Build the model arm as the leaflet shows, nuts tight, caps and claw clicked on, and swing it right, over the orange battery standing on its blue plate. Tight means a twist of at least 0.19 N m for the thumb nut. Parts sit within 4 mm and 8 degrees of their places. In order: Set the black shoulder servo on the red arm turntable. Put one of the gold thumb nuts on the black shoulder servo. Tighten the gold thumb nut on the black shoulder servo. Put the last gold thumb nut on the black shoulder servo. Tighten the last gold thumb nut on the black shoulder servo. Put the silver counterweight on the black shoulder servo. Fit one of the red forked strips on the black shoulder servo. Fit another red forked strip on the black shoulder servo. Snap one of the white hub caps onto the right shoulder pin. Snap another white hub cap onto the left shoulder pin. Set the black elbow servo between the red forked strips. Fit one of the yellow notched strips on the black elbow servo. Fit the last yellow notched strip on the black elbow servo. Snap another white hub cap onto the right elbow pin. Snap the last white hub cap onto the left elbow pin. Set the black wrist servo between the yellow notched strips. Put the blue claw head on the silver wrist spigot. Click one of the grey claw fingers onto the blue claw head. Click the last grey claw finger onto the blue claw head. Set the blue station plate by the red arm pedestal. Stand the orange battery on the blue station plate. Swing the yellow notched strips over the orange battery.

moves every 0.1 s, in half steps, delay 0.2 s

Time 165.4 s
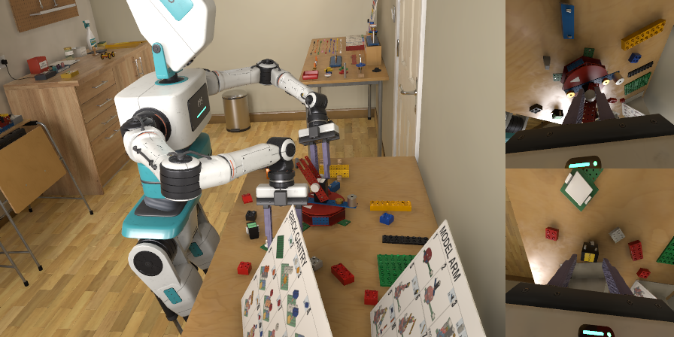C525 R504682503496596473599500483063e453607469 L540677591496579438589474461026e504610695

hold
L501500498
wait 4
L498502499
L496502499
L495500494
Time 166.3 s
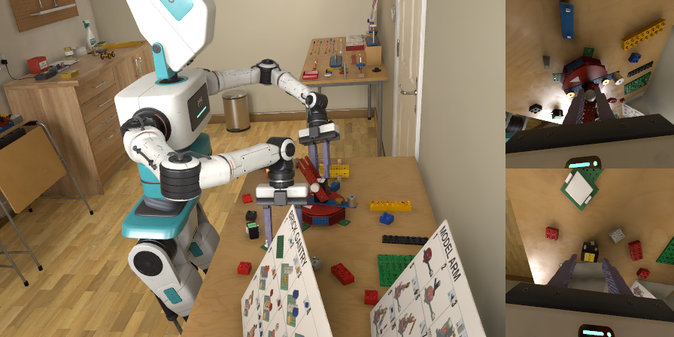C525 R505682503496596473599500484063e453607469 L540677591496579438589474461026e504610695

L497500491
L497500491
L497500491
L495500488
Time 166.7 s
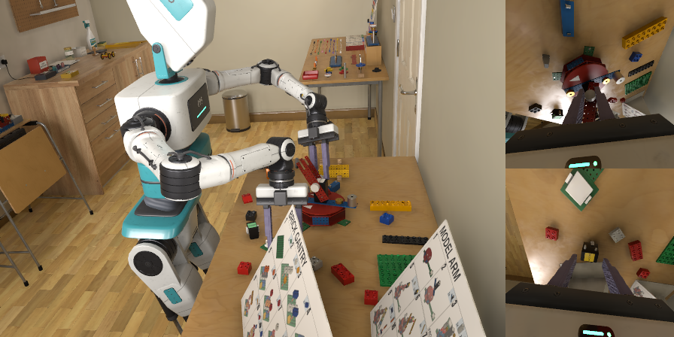C525 R505682503496596473599500484063e453607469 L539677589496579438589474461026e504610694

L494500486500500500500
L493500481
L494500486
L491500481
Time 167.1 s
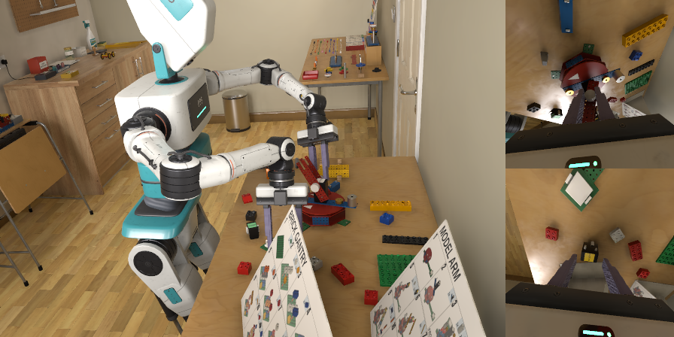C525 R505682503496596473599500484063e453607469 L539677588497579439589474462026e505610693

L490500476
R499502496 L487500473
L488502469
R501502498 L499500498498502501500
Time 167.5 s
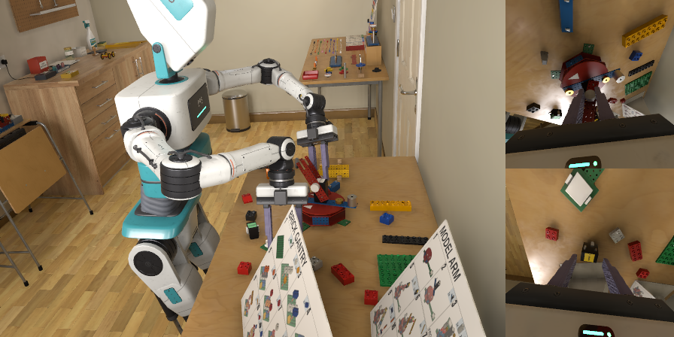C525 R505682503496596473599500484063e453607470 L539677588497580440589474462026e505609693

hold
hold
R501498504 L500500500
L502500501500500500500
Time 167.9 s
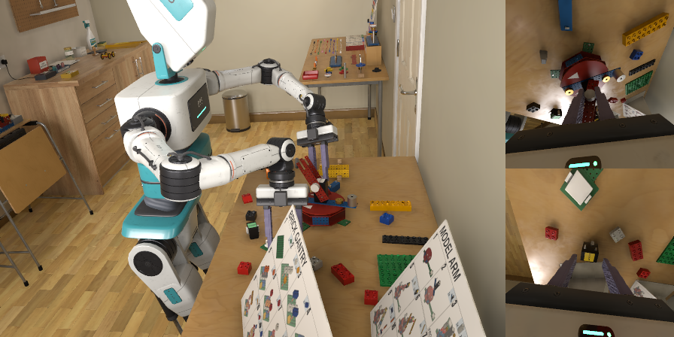C525 R504682502496596473599500484063e453607469 L538677587497580440589474461026e505609693

L501500502
L501500502498500499500
L501500504
L502500507
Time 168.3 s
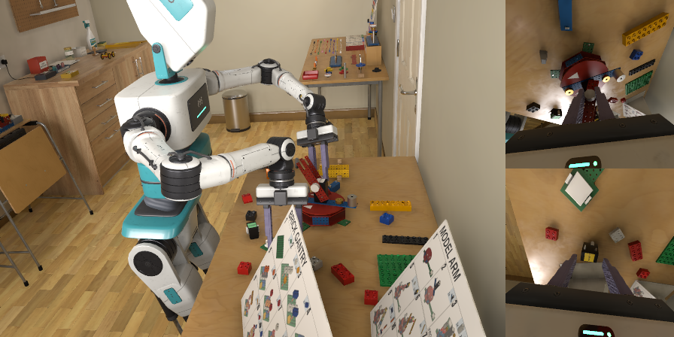C525 R505682503496596473599500484063e453607470 L538677587497580440589474461026e505609692

L503500509
L503500509500500500500
hold
hold
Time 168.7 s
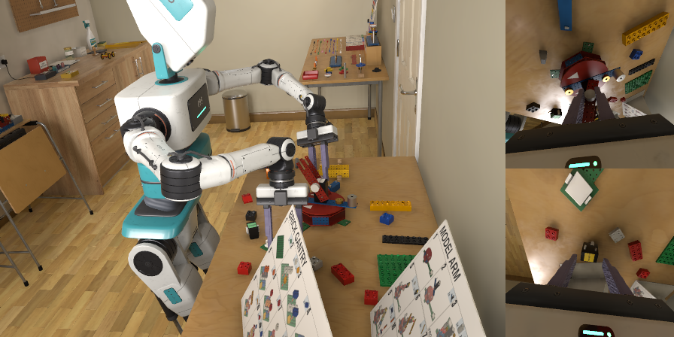C525 R505682503496596473599500484063e453607470 L538677587497579439589474461026e505610693

L502500507
L501500504502500501510
R500500500
R499500498 L500500500
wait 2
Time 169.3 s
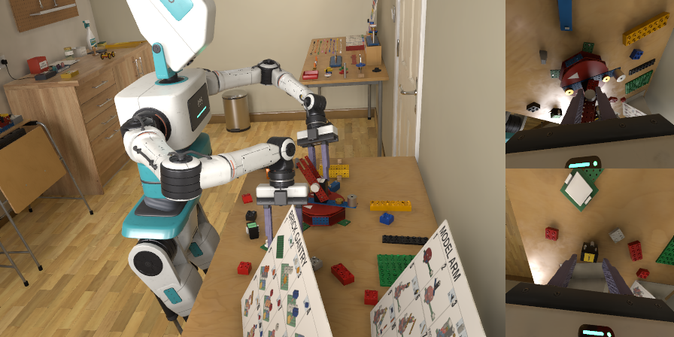C525 R505682503496596473599500484063e454607470 L539677587496579439589474461036e505610693

hold
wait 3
L501500502
L501500504
hold
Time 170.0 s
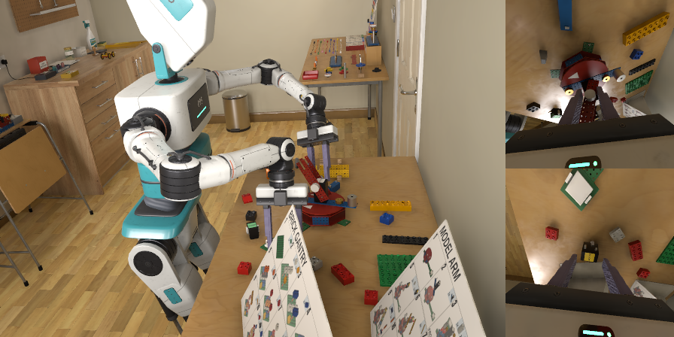C525 R504682502496596473599500484063e453607469 L538677587496579439589474461036e505610693

hold
hold
R501498498509500498500 L500484513500502500500
R499494496520500496500 L501468532502508499494
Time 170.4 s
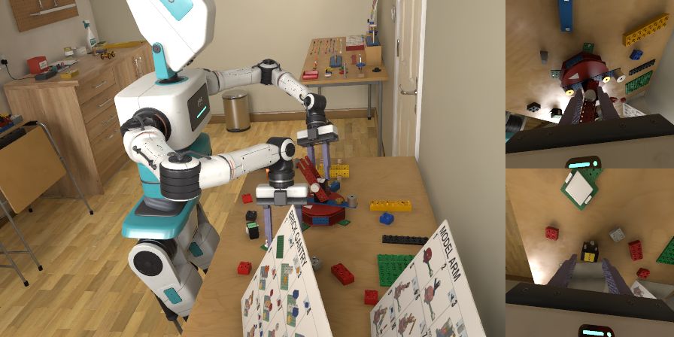C525 R504682503496596473599500484063e453607469 L539677587496579439589474461036e505610693

R497492495531502495500 L505464554507524498500
R499494496533502495500 L509470574513540500500
R501506498524500497500 L516482591516554496500
R500516500515500498500 L521496604518564495500
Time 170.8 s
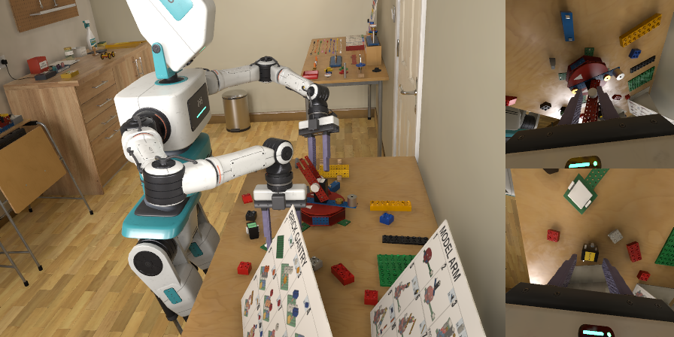C525 R504681502498600490599500483063e446607466 L539671596490581443583475449036e503608696

R500510500507500498500 L523512611519568493494
L527524611517570491500
R500500500 L528536609519570487497
L527546604517570484500
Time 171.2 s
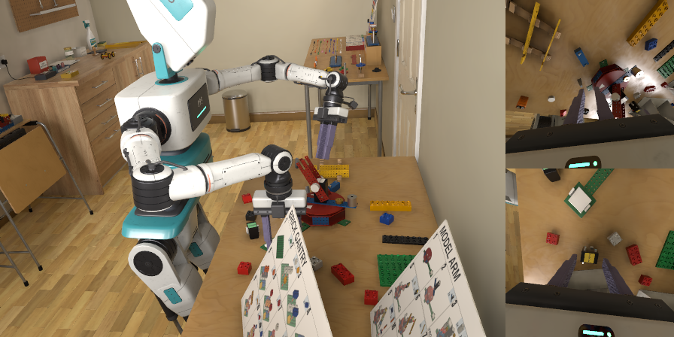C525 R504683501500600500599500483063e440608464 L544671619471588463548480415024e505606692

L523558589513564485500
L519564568510556486500
L510560543508540488500
L501550519504524493500
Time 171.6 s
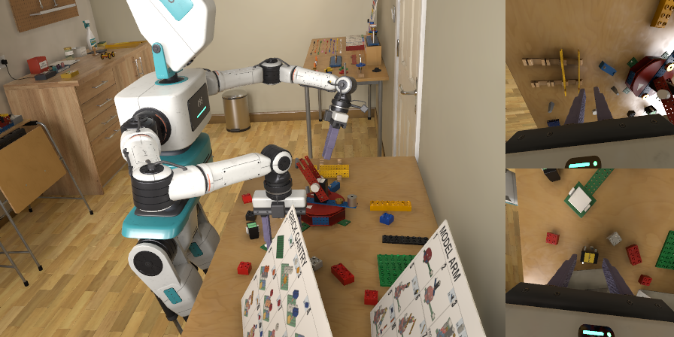C525 R504683501500600500599500483063e439608464 L550682640469594488499487401021e507608687

L498528506503510497500
hold
hold
L500500500
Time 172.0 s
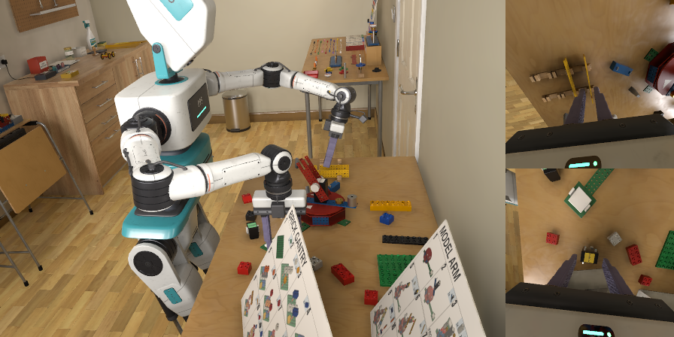C525 R504683501500600500599500483063e440608464 L551690644471596496483490402021e508611687

R500502500
R499514502
R499526502
R499534502
R499536502502502501500
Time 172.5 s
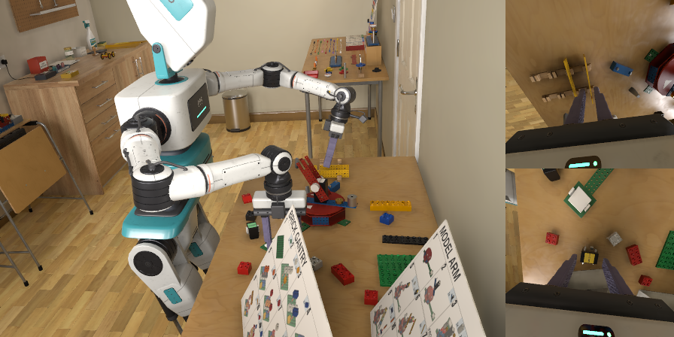C525 R504684502500600500599500483063e440608464 L551690644472596496483490402021e508611687

R500532500
R501524498500500500500
R498514499
R500504500
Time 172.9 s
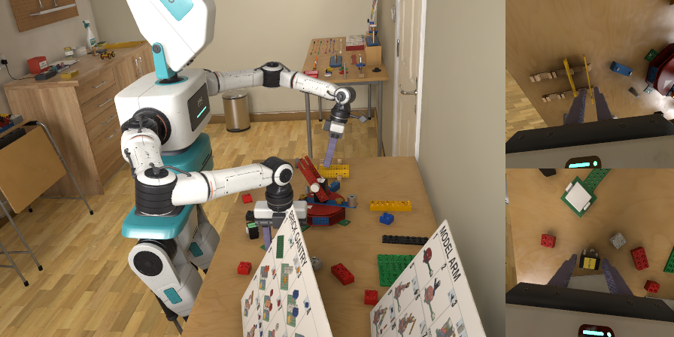C525 R504692502500600500598500482063e440611464 L551690644472596496483490402021e508611687

R500500500
hold
hold
hold
R500500500500500500494
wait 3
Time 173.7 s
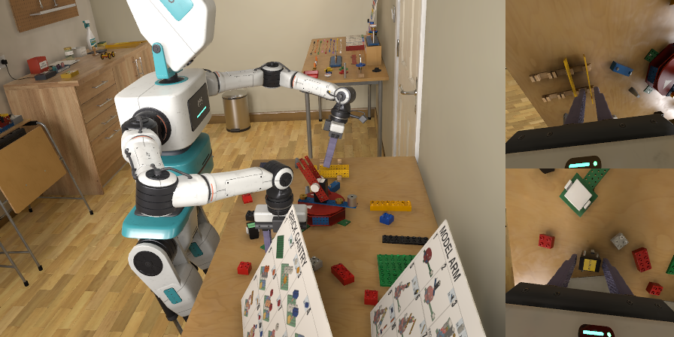C525 R504693502500600500599500483063e441611464 L551690644472596496483490402021e508611687

R500500500500500500494
hold
R500500500500500500494
hold
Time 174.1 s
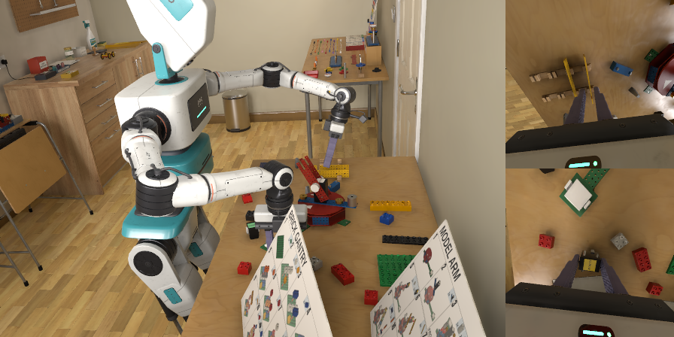C525 R504693502500600500599500483051e441611464 L551690644472596496483490402021e508611687

R500500500500500500494
hold
R500500500500500500494
hold
R500488500
R501468502499502498500
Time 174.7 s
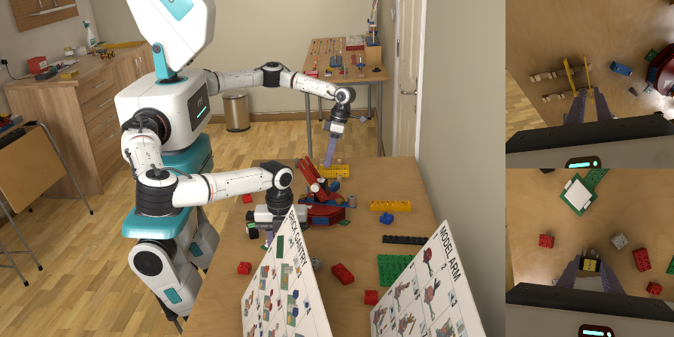C525 R504693502500600500599500483046e441611464 L551690644472596496483490402021e508611687

R502448520498504493500
R504438543498504491500
R507432567498506487500e521476506
R507430588496508484500e537470515
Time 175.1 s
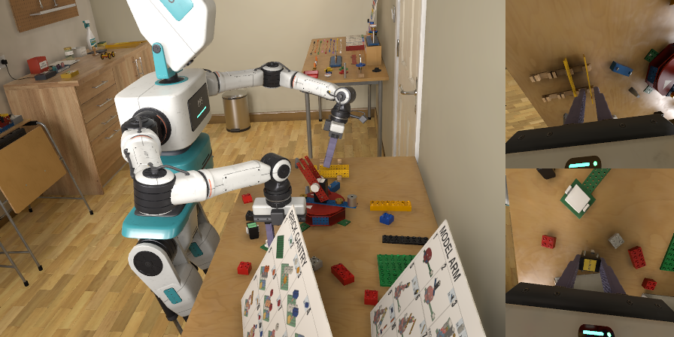C525 R504687504502600499598497481046e440610464 L551690644472596496483490402021e508611687

R507430600496506484500e556474523
R506434604498506487500e569478534
R507436607498508485500e580472547
R507440609496508484500e586464560
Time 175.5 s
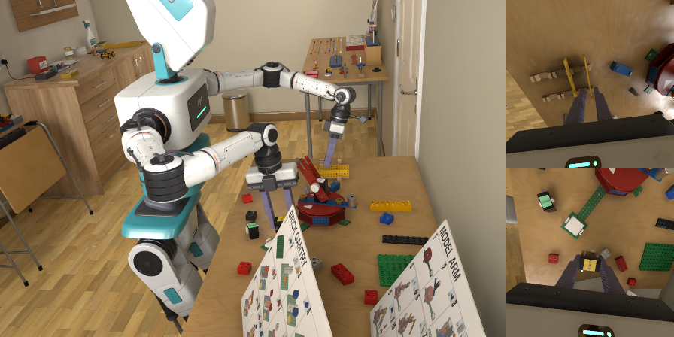C525 R506672522514599496596485477046e448604467 L550690644472596496483490402021e508611687

R509444609496508484500e588456575
R511446610496506484500
R513448610496506484500
R512450612496508484500
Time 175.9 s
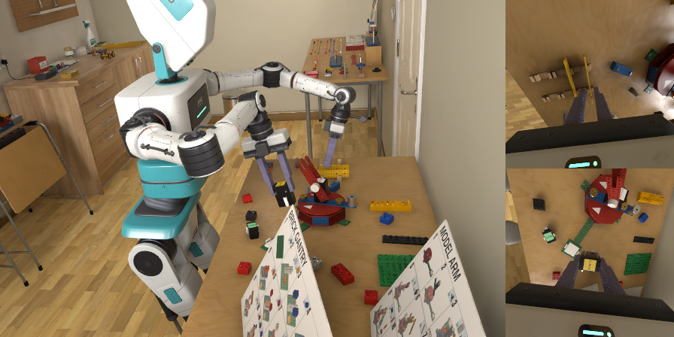C525 R508658546526596492592473472046e467596480 L551690644472596496483490402021e508611687

R514454611494508484500
R517460608494508484500
R518470598494508484500e521442615
R520484579494506484500e508448598
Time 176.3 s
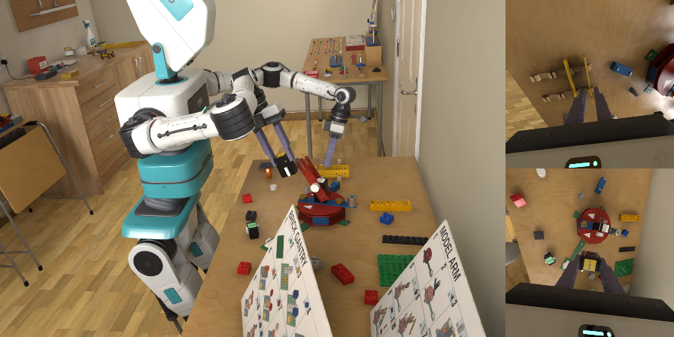C525 R511647570536592486586461468046e483586505 L551690644472596496483490402021e508611687

R522500553496504486500e506480569
R523516526499504489500e506502535
R519520508500502494500e504506514
hold
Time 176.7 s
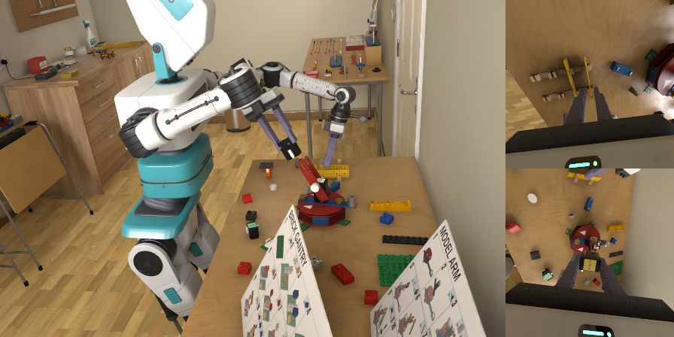C525 R515643588545587479580450466046e487578527 L551690644472596496483490402021e508611687

hold
R501500498
hold
R500500500
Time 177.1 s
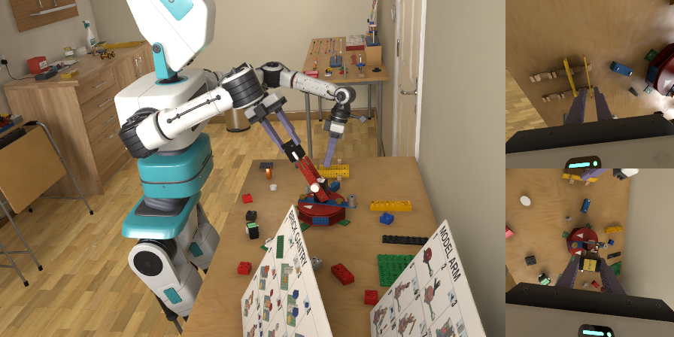C525 R518646589547585479578448465046e488578529 L551690644472596496483490402021e508611687

hold
R498500499501500498500
hold
R503502497
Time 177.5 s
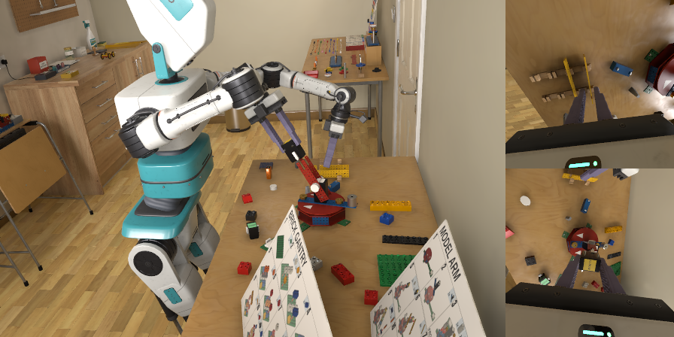C525 R518646589547585479578448465046e488578529 L551690644472596496483490402021e508611687

R505506497
R505508497
R504508499
R504508499
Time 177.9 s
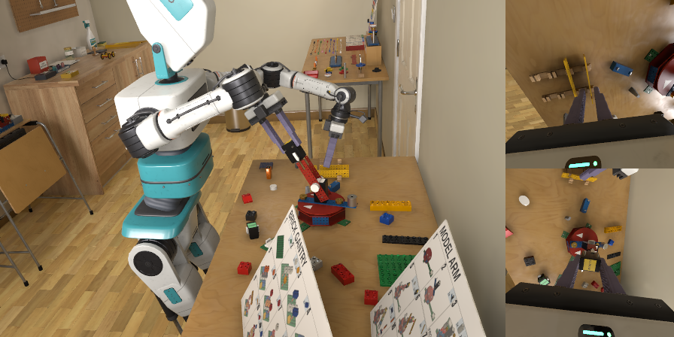C525 R518647589548585479577448465046e488579528 L551690644472596496483490402021e508611687

R505508497
R505508497
R505510497
R504510499
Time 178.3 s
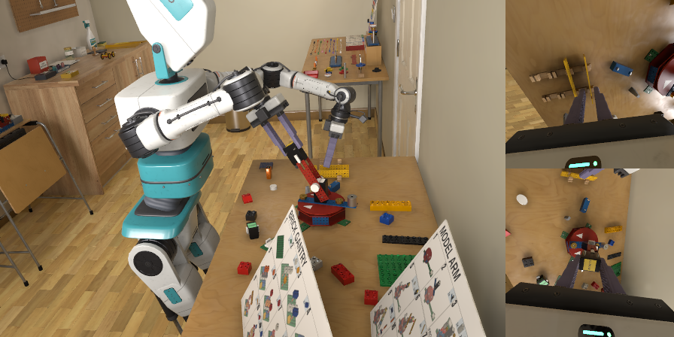C525 R519649588548585479577447465046e488580528 L551690644472596496483490402021e508611687

R504508499
R504508499
R503508497
R503508497
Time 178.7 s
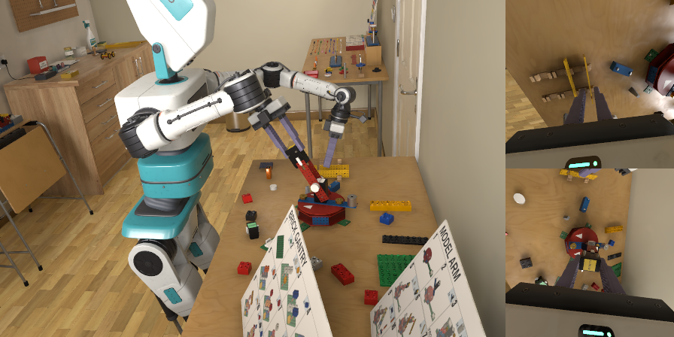C525 R521651588548585479577447465046e489581528 L551690644472596496483490402021e508611687

R505508497
R504508499
R504508499
R505510497
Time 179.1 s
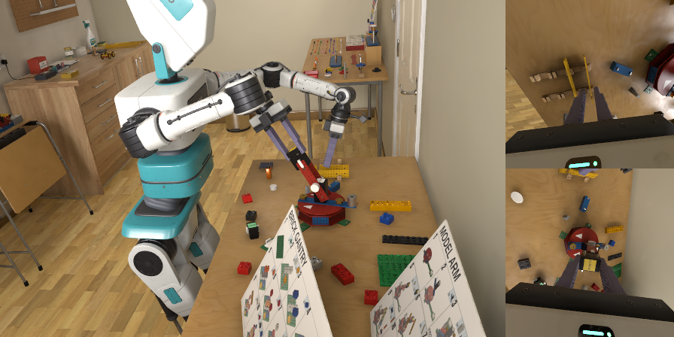C525 R522653587548585479577447465046e489582527 L551690644472596496483490402021e508611687

R505508497
R502506499
hold
hold
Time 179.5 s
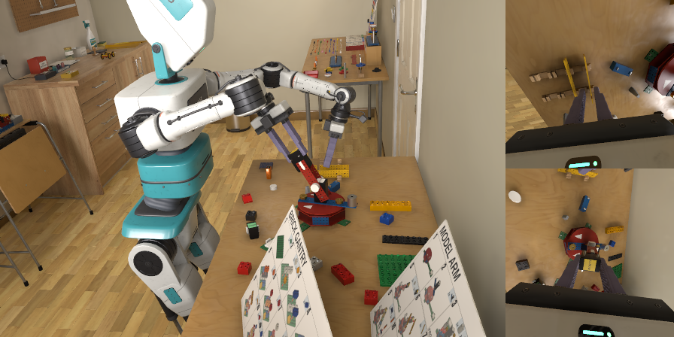C525 R522654587548585479577447465046e489583527 L550690644472596496483490402021e508611687

R502504499
R501500498498500499510
R500500500498500499508
R500500500500500500500
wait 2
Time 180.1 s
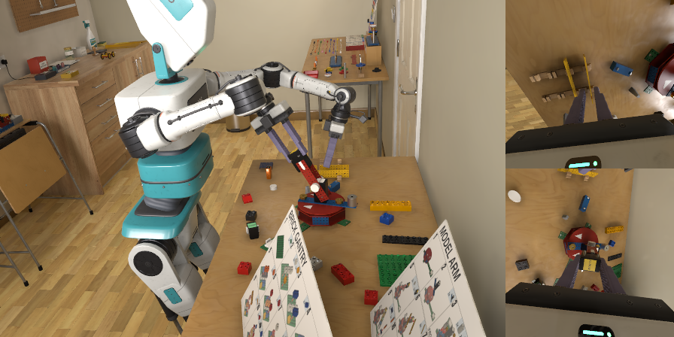C525 R522654587549585479577447465055e489583527 L551690644472596496483490402021e508611687

hold
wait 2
L499518498501500498500
L495536496
L492542498
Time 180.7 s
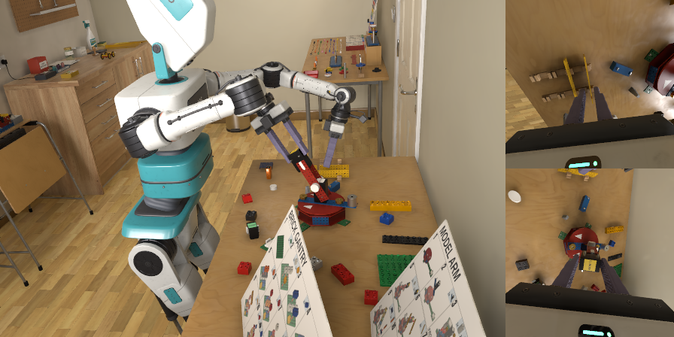C525 R522654587549585479577447465054e489583527 L551691644472596496483490402021e508611687

L496536499
L498522499
hold
hold
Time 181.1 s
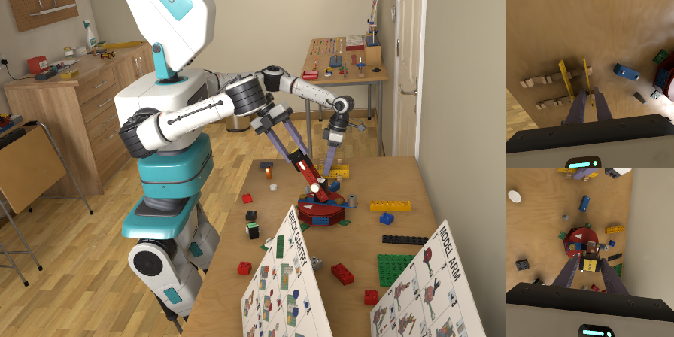C525 R522654587549585479577447465054e489583527 L549699644472596496483491402021e507615687

hold
L498500499505500497500e503488497
L498498499511500497494
L498498499
R500500500 L499500502502498499500
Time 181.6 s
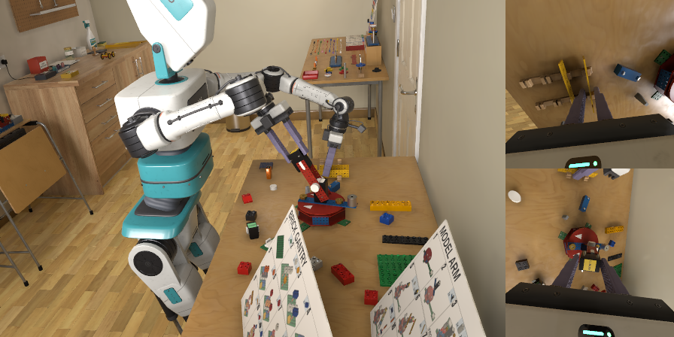C525 R522654587549585479577447465054e489583527 L549699643473596497483492402021e508614686

hold
L500500500500500500500
L501500498500500500495
hold
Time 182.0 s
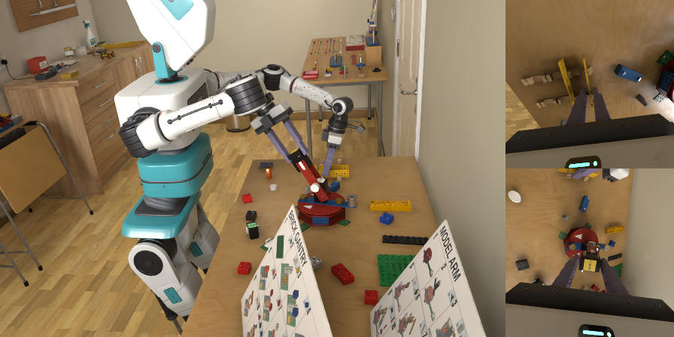C525 R522654587548585479577447465054e489583527 L549699644474597501483496401015e508613686

L500500500500500500497
hold
L500500500500500500497
R498496499 L500496500
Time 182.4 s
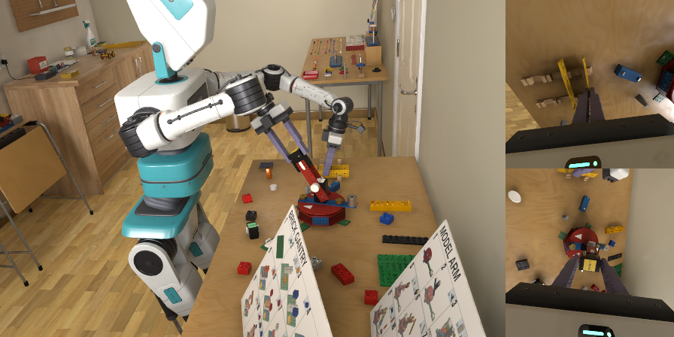C525 R522654587549585479577447465054e489582527 L549699643474597501483496401003e508613685

R491482503 L498480499
R481466509 L497458497499502498500
R474454509508498502500 L490436486498504491500
R474452505515498507494 L477424474497508482504
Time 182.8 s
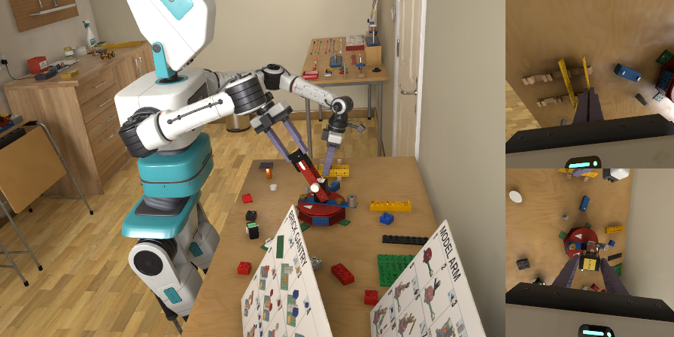C525 R522652587548585479577447465054e489582527 L549697643474597501483496401001e508612686

R478458489528496513500 L458422454497510476500
R485466474539494516500 L441424438495512474500
R489482461548492521494 L433430425494514471500
R490498457551490524494 L426436419492514472500
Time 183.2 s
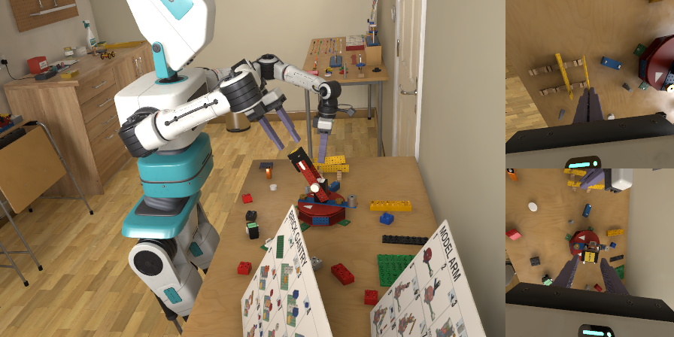C525 R516642588545589490580455461050e486579519 L544682638487599500478497403001e504604694

R496516459551492524494 L426444415492512472500
R498532464549492523494 L427450411491512474500e511464470
R501542475544492522494 L433460411492512477500
R506542487538494520494 L443472418494510479500
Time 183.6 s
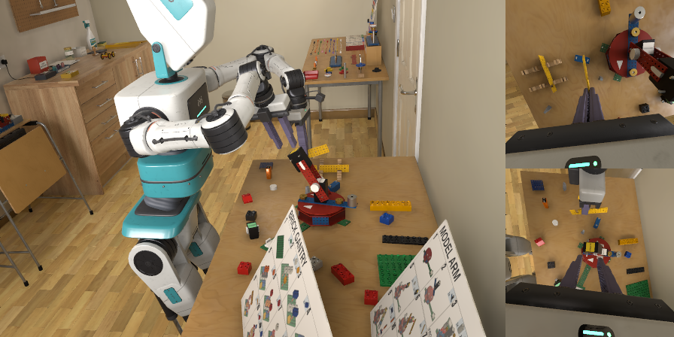C525 R514641579529592528588486455038e475594489 L528667620511599495468499405002e502596697

R508530507527496514494 L458484433494508486500
R508518521516496509494 L471492450496504493500
R505508518507498504494 L487498473497502497500
R503504505502500501494
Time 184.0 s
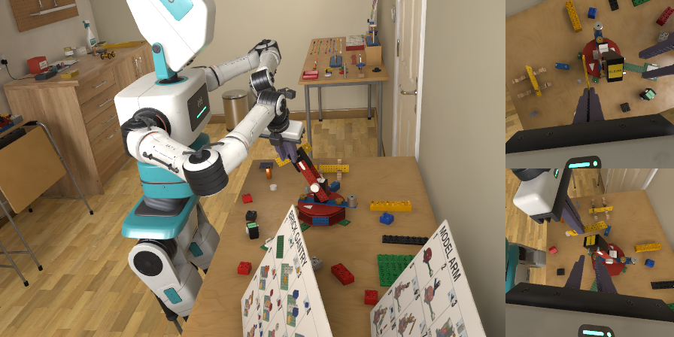C525 R515650576514583554590512459026e465609478 L515660603526596489460500408002e507590685

R499500502498500499494 L500500500
R500500500498500499494
R500500500500500500495
L500500500
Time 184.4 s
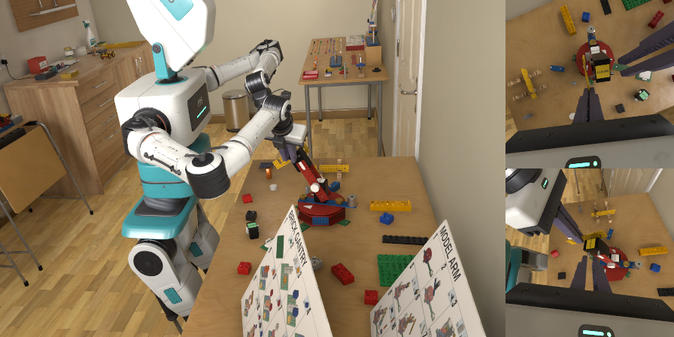C525 R516651578512581557591514460014e466611479 L514660599527595487460499409002e508590682

R500500500500500500497
hold
R501500502
R503502505
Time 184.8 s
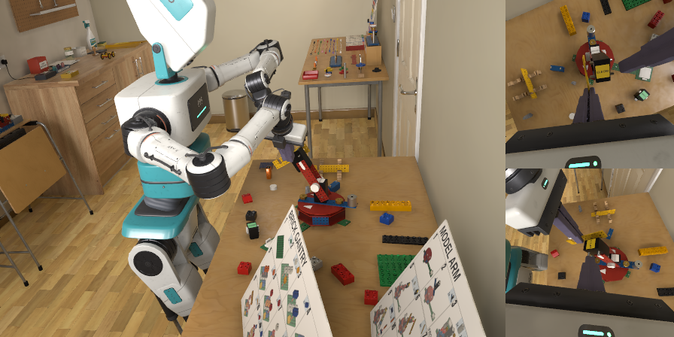C525 R516651578512581557591514460000e466611479 L514660599527595487460499409002e508590682

R504502507 L500502500501500498500
R505502510 L499502496
R505502510498502499500 L498500493
R505504510 L498500493
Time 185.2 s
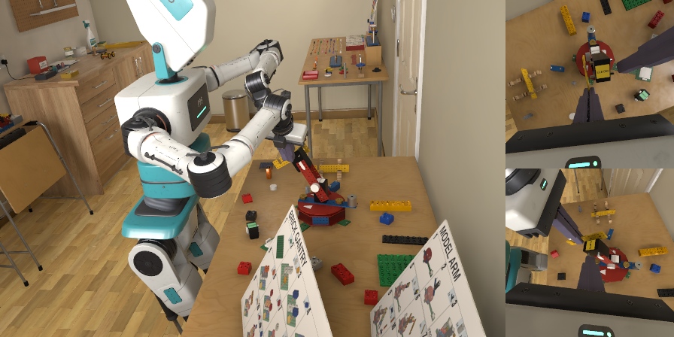C525 R516651579512581557591514461000e467611479 L514660599528595487460500409002e508590682

R503504511 L496500493
R504502507 L496500493
L497500491
R501500502 L495500488
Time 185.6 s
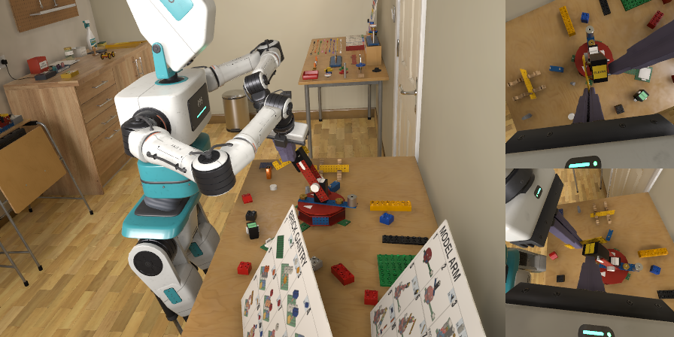C525 R517652582512582556590514460000e469611481 L513660598528595487460500408002e508589680

R499500502 L495500490
L497500491500500500500
L497500491
L497500491
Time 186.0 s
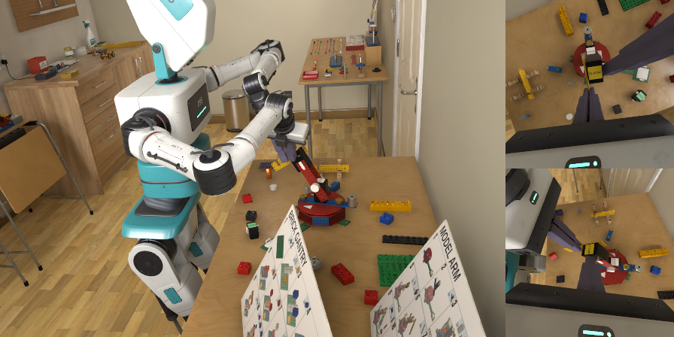C525 R517652582512582556590514460000e470611482 L512660596528595488460500408002e509589677

L497500491
hold
R500500500500500500500 L500500500500502500500
hold
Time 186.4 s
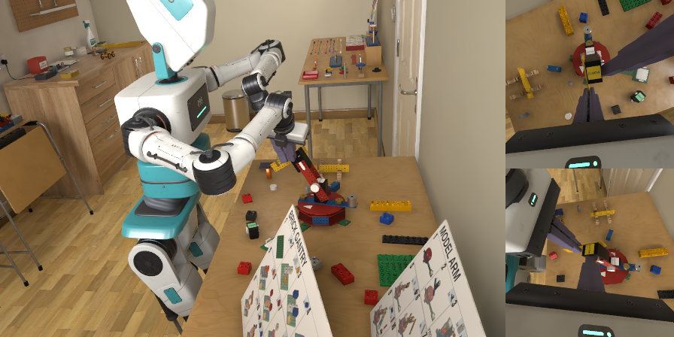C525 R517652582512582556590514460000e470611482 L512660595528595488461500408002e509589676

hold
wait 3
L501500498500502500512
hold
hold
